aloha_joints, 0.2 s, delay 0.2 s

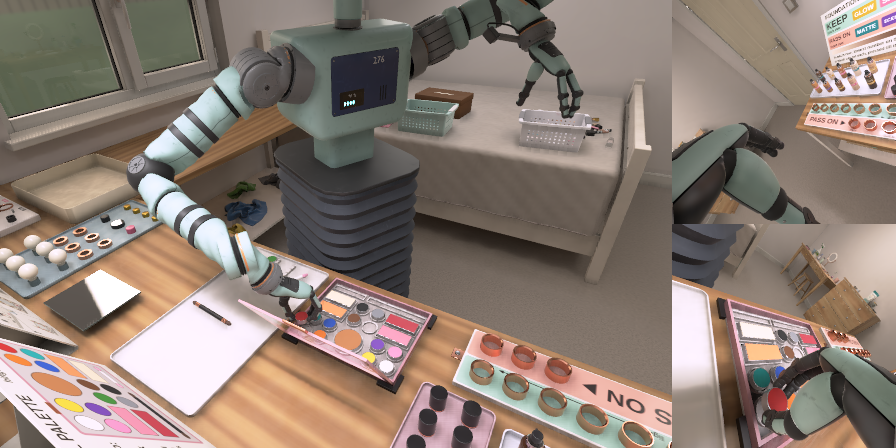R joints -9 60 -15 109 -113 59 110, 305 -326 44, 0 0 -100, 47 89 0, 22, tips 12 23 104, 20 57 105, 5 57 105. L joints 113 79 -88 131 -127 86 -124, 419 176 410, 0 0 -100, -100 0 0, 81, tips 13 10 103, 18 -89 104, 3 -90 105. Torso joints 324. Base. Camera 863 -554 642, -73 43 -53, 53 85 -4
[1.967, 1.377, -1.544, 2.292, -2.213, 1.497, -2.169, 1.00, 0.013, 0.010, 0.103, 0.018, -0.089, 0.104, 0.003, -0.090, 0.105, -0.152, 1.051, -0.268, 1.899, -1.970, 1.033, 1.914, 0.27, 0.012, 0.023, 0.104, 0.020, 0.057, 0.105, 0.005, 0.057, 0.105, 0.324, 0.000, 0.000, 0.000]

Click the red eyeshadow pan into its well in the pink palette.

[1.967, 1.377, -1.543, 2.293, -2.212, 1.497, -2.168, 1.00, 0.013, 0.010, 0.103, 0.018, -0.089, 0.104, 0.003, -0.090, 0.105, -0.104, 1.043, -0.290, 1.864, -1.962, 1.051, 1.886, 0.08, 0.013, 0.034, 0.101, 0.019, 0.052, 0.103, 0.005, 0.051, 0.103, 0.324, 0.000, 0.000, 0.001]
